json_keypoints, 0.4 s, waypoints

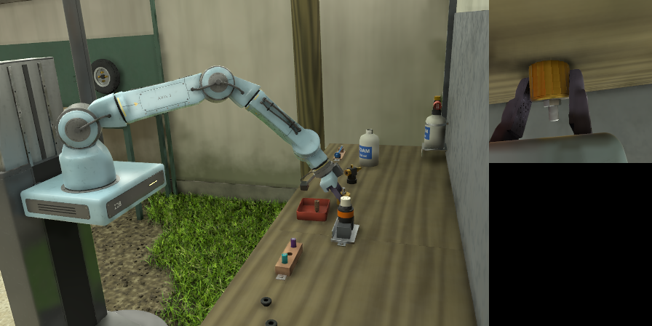R 747 316 21, 56 7 -82, -13 99 0, 40. Base. Camera 943 -940 534, -36 88 -30, 93 36 -7
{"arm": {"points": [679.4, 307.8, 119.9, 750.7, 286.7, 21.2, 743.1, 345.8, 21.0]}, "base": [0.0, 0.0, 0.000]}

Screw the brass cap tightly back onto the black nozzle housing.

{"arm": {"points": [681.2, 285.3, 197.3, 753.5, 273.7, 98.8, 743.3, 323.9, 98.7]}, "base": [0.0, 0.0, 0.001]}
